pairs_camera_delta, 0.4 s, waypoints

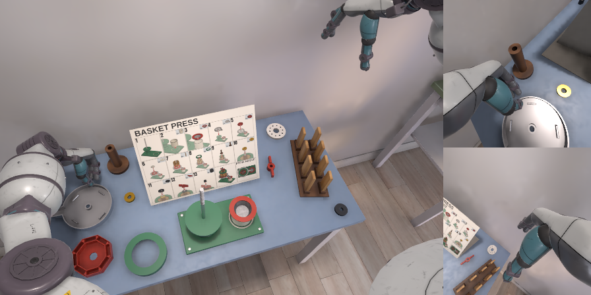R 323 -260 769, -3 56 83, -48 -74 48, 119, tips 21 -14 152, 30 130 154, 6 130 155. L -467 114 1067, 11 80 59, -10 60 -80, 12, tips 21 -42 152, 30 -74 154, 6 -75 154. Base. Camera 1018, 3 -56 -83

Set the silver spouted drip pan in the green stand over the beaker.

R: position x=+0 y=+0 z=+1 | L: position x=-1 y=+19 z=+28 rotation rx=+0.3 ry=-0.4 rz=+0.1 grip=+5 thumb thumb_x=+0 thumb_y=+3 thumb_z=+1 index index_x=+0 index_y=-2 index_z=+0 middle middle_x=+0 middle_y=-1 middle_z=+0 | base forward=+0 left=+0 turn_left=+0.0
